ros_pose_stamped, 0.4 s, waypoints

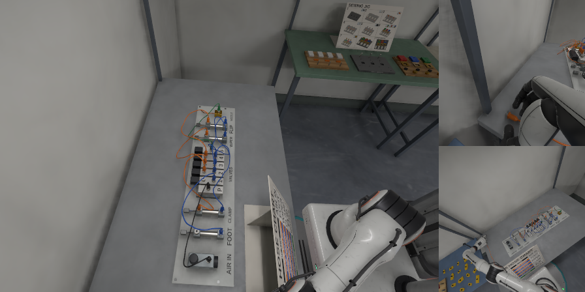R 831 343 30, 54 8 -84, 15 -99 0, 25, tips 24 34 155, 24 99 157, 8 62 105, -14 57 94, -31 56 84. Base. Camera 539 211 903, -3 -60 -80, -100 -2 6
pose: {position: {x: 0.8315, y: 0.3434, z: 0.0296}, orientation: {x: -0.956, y: -0.075, z: -0.283, w: 0.021}}
gripper: {position: 0.0249}
thumb: {thumb_x: 0.0237, thumb_y: 0.0344, thumb_z: 0.1549}
index: {index_x: 0.0238, index_y: 0.0989, index_z: 0.1567}
middle: {middle_x: 0.0083, middle_y: 0.0622, middle_z: 0.1054}
ring: {ring_x: -0.0141, ring_y: 0.0570, ring_z: 0.0937}
little: {little_x: -0.0307, little_y: 0.0558, little_z: 0.0845}
base: {forward: 0.0000, left: 0.0000, turn_left: 0.000}

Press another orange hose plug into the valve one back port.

pose: {position: {x: 0.8338, y: 0.3274, z: 0.0044}, orientation: {x: -0.956, y: -0.075, z: -0.283, w: 0.022}}
gripper: {position: 0.0139}
thumb: {thumb_x: 0.0245, thumb_y: 0.0412, thumb_z: 0.1548}
index: {index_x: 0.0248, index_y: 0.0904, index_z: 0.1568}
middle: {middle_x: 0.0083, middle_y: 0.0622, middle_z: 0.1055}
ring: {ring_x: -0.0142, ring_y: 0.0574, ring_z: 0.0933}
little: {little_x: -0.0301, little_y: 0.0559, little_z: 0.0842}
